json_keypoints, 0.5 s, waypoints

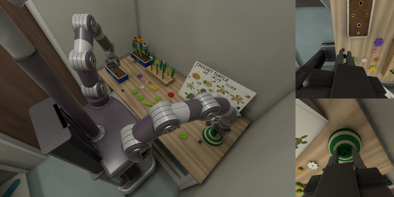R 517 -381 59, 1 0 -100, -50 -87 0, 44. L 296 428 177, 2 6 -100, 98 -21 0, 13. Base. Camera -7 -387 876, 36 49 -79, 77 -64 -4
{"right": {"points": [515.9, -380.8, 178.8, 532.7, -353.2, 59.0, 501.0, -408.4, 58.7]}, "left": {"points": [294.1, 421.1, 296.6, 312.3, 424.7, 176.9, 280.2, 431.6, 176.8]}, "base": [0.0, 0.0, 0.000]}

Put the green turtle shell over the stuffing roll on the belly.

{"right": {"points": [516.0, -380.1, 181.5, 521.9, -371.4, 61.5, 511.9, -388.7, 61.4]}, "left": {"points": [294.2, 421.4, 296.5, 306.1, 426.2, 176.8, 286.5, 430.4, 176.7]}}
